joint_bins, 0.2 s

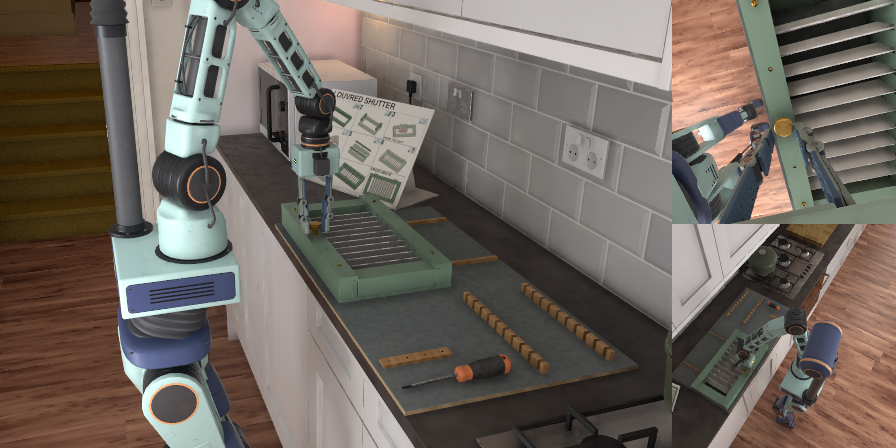R joints -23 10 5 132 -1 38 -63, 329 157 104, 0 0 -100, 100 3 0, 35. Torso joints 423. Base. Camera -135 -1335 712, 30 88 -36, 95 -32 1

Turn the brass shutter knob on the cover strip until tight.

128 132 128 123 127 129 128 64 128 128 128 128
